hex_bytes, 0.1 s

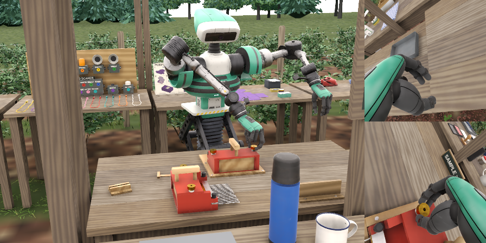R 292 565 1545, -1 100 0, 79 0 -62, 20, tips 15 30 124, 24 63 125, 6 65 125, -10 43 56, -22 42 50. L 664 497 1822, 1 100 1, -44 0 90, 32, tips 15 -23 124, 24 -70 126, 6 -70 125, -10 -40 66, -21 -39 59. Base. Camera 1505, -1 28 96, 100 3 0

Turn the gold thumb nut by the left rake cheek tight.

8008008007FA80590FF407FE8157F3800800800800800800800800800800800800800800800800800800AB3800800800800800800800800800800800800800800800800800800
